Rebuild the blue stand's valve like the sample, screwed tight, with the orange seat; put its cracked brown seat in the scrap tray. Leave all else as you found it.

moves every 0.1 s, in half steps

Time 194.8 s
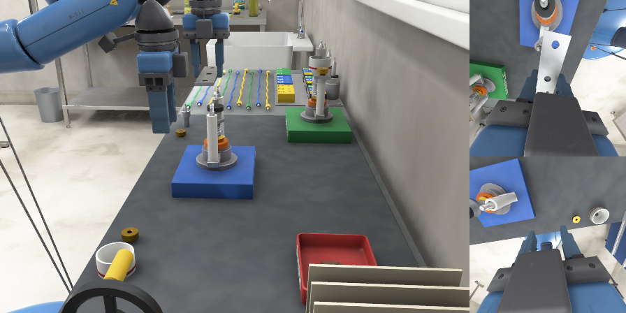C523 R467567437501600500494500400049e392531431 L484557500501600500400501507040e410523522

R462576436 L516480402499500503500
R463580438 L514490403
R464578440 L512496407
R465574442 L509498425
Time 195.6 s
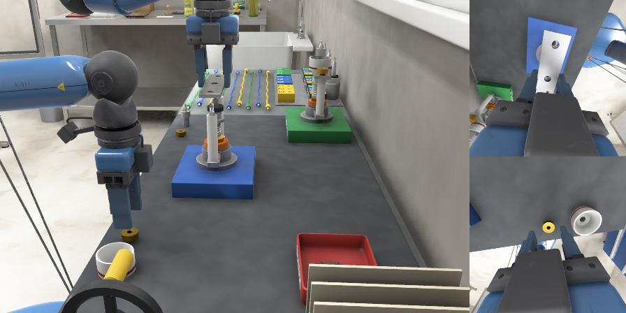C523 R454597414500600500494500400049e375536424 L489556474500600500400500507040e418513507

hold
hold
hold
R497520499500500500494 L499510498
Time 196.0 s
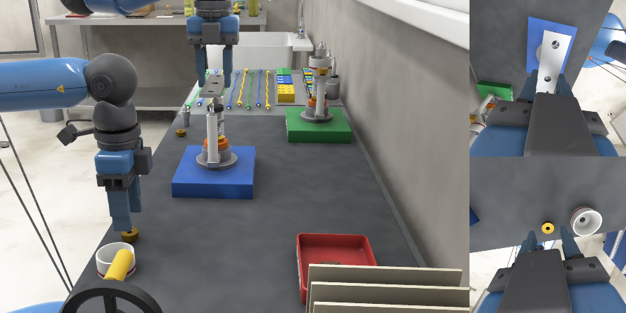C523 R455598414501600500494500400049e375536424 L489557474500600500400500507040e418513508

R497540499 L500524500
R500540500 L498530501
R501528502 L498528501
R500514500 L498526501
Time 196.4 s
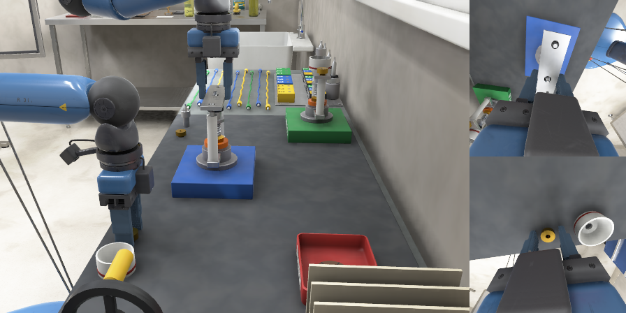C523 R454606414500600500494500400043e376536424 L489563474500600500400500507040e417514508

L498524501
L498526501
hold
hold
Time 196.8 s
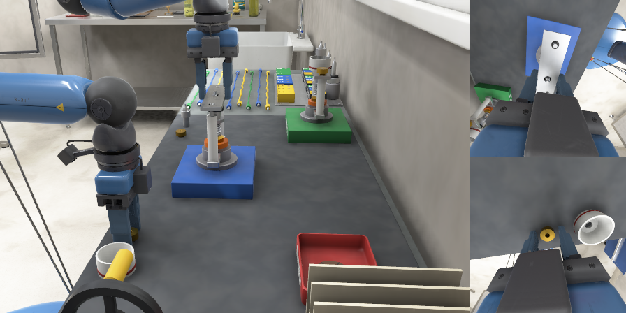C523 R454605414501600500494500400043e376536424 L489563474501600500400501507040e417513508

hold
hold
R504502500
R509502499
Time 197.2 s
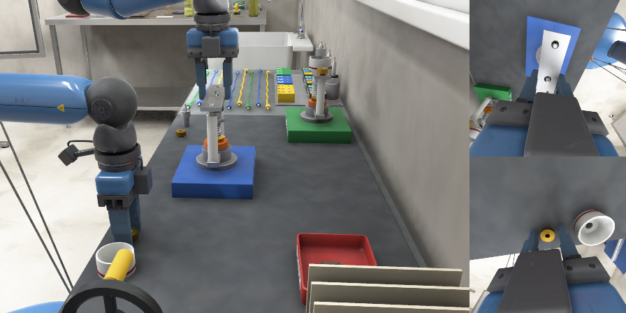C523 R454606414501600500494500400043e376536424 L489563474501600500400501507040e417513508

R509502499
hold
hold
L498510501
L498498504499498503500
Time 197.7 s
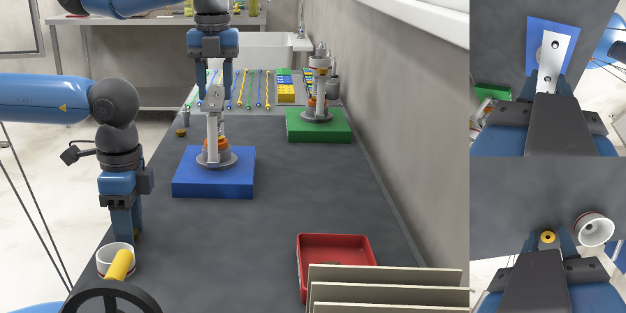C523 R455606414501600500494500400043e376536424 L489563474501600500400501507040e417513508

L498496504
hold
L497498499
L497502499
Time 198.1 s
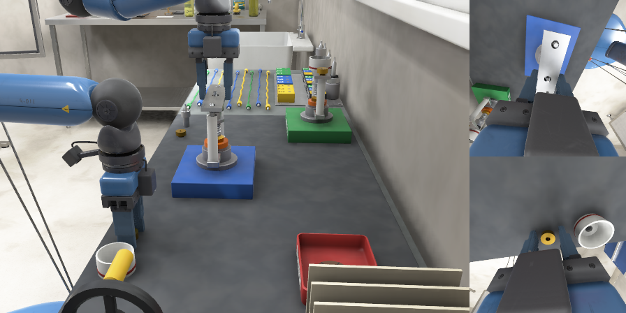C523 R455606413500600500494500400043e376536424 L489563474500600500400500506040e417514508

L498506501
L500508500
L500508500
L500508500
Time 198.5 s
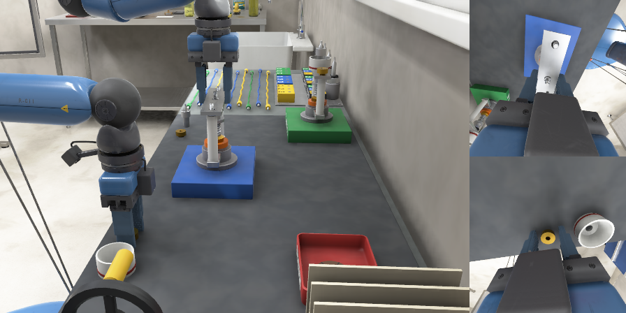C523 R455606413500600500494500400043e376536424 L489565474500600500400500506040e417514508

hold
L498500501
hold
hold
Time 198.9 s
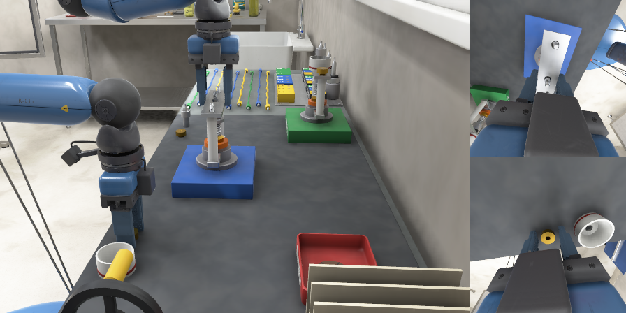C523 R455606413500600500494500400043e376536424 L489566474500600499400500506040e417514508

hold
R500500500500500500478 L498502501502500499517
hold
hold
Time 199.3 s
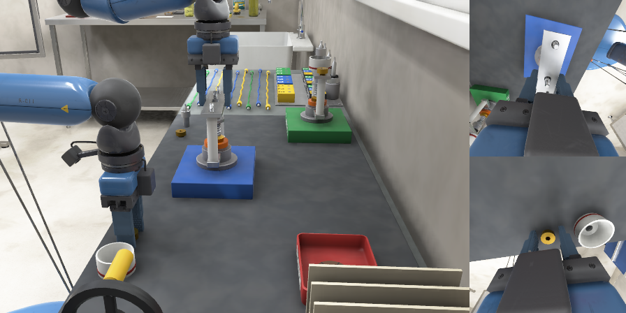C523 R455606413500600500494500400043e376536424 L488566474500600499400500506044e416514508

hold
hold
hold
hold
hold
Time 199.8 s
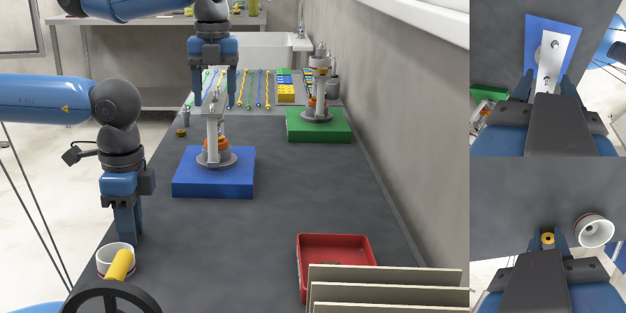C523 R455606413500600500494500400027e376536424 L488566474500600500400500506057e416514508

R501486502500498500490 L500486500
R502460503500494500500 L500462500
R505444509500480500500 L497450507500496500500
R510446517501460502500 L491458520500490500500
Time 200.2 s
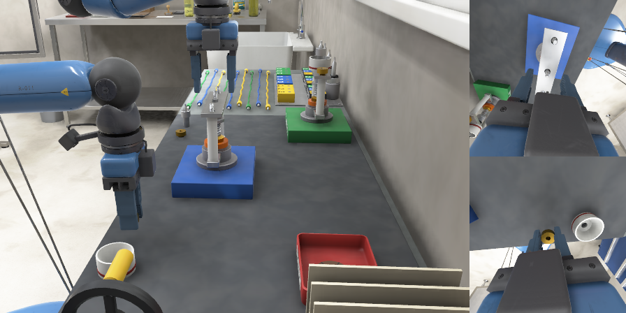C523 R456597415500600500505500400027e376536424 L488558475500600500400500504057e417514508

R519450528501440502500 L481474539500480500500
R526448536500422500500 L474488562500466500500
R530446538500412500500 L468500579498456497500
R528444539500410500500 L466506588495450491500
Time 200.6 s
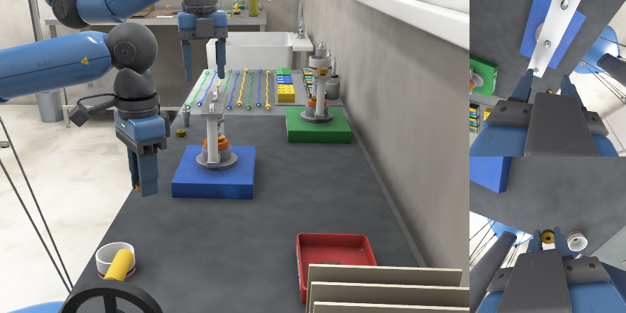C523 R462586423500600500562500421027e381535426 L482556490503600499403503476057e411521515

R528444539500410500500 L464514591495446491500
R528446539500408500500 L463526590495444496500
R530444538500408500500 L463540583500444504500
R530444538500410500500 L464554577503444512500
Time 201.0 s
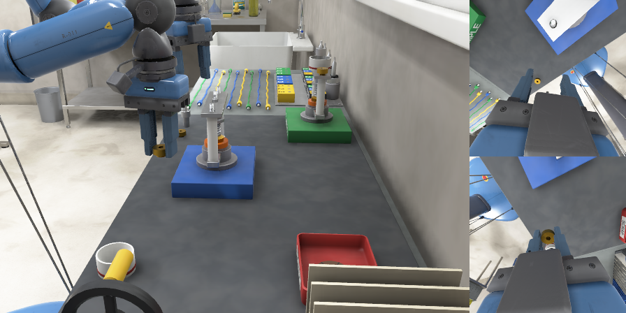C523 R468573431500600500598500481027e389532428 L474563509504600499423503437057e399530526

R529446536500410500500 L469566569502446511500
R530448538501408497500 L473574565501446506500
R531452540500408496500 L474576562501448502500
R533456543499410494500 L473576560500448500500
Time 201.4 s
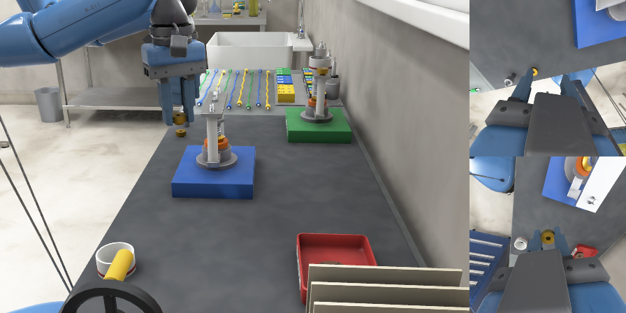C523 R475562440502600500587498549027e397528432 L468580524500600500455500411057e390534531

R533466548500410496500 L472576559500448500500
R536476549498410501500 L474574558500452500500
R537486550498410504500 L480562549500460500500
R538494552499414505500 L487544533500470500500
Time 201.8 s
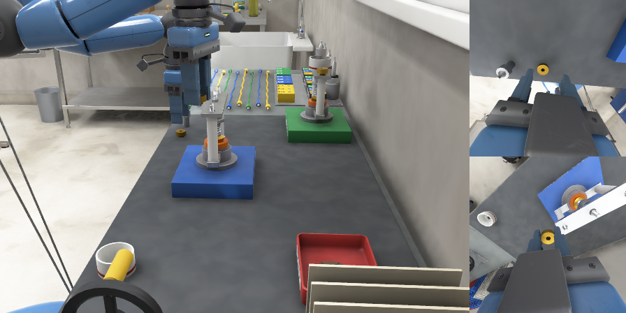C523 R483557452501600500536500593027e406522437 L462595535500600499488499401057e383536535

R534500545499426503500 L491526520502482499500
R525500534500446500500 L495510508502492499500
R514500520502468499500
R504498507502486499500
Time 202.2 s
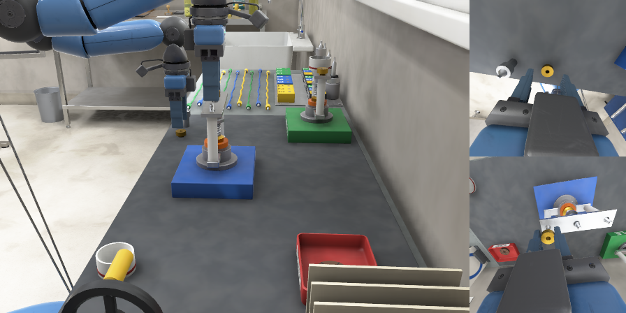C523 R488558458500600500501500600027e412517441 L462597537500600500494500400057e382536535

R500498500
L500498500
hold
hold
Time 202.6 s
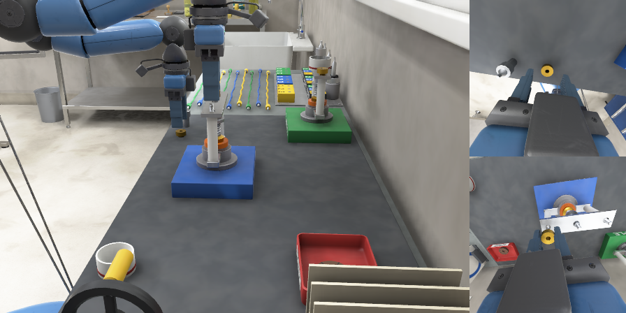C523 R488558458500600500500500600027e412516441 L462597537500600500494500400057e382536535

R498498501
R496496500
R496498500 L500500500
hold
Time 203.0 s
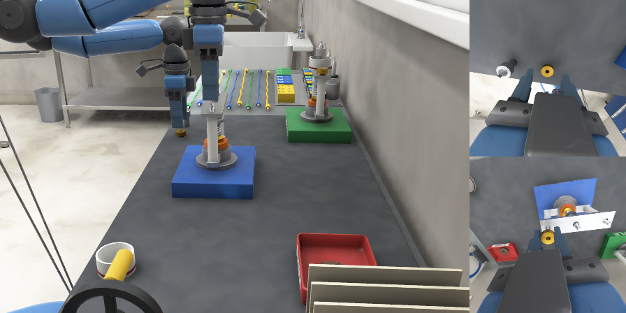C523 R488558458500600500500500600027e412517441 L462597537500600500494500400057e382536535

R498498501
hold
R500500500
R500508500 L500498500
